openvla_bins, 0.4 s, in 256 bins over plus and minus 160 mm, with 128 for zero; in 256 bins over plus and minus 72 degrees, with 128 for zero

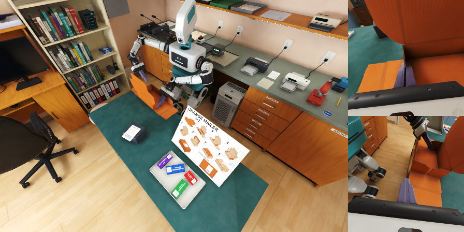R -271 -353 1430, 53 83 17, -66 53 -53, 0. L -141 -83 1248, -56 82 10, -70 -54 47, 2. Base. Camera 920, -2 -64 -77

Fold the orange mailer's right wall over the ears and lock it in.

128 121 152 125 187 131 0 128 128 128 128 128 128 0 128 128 128
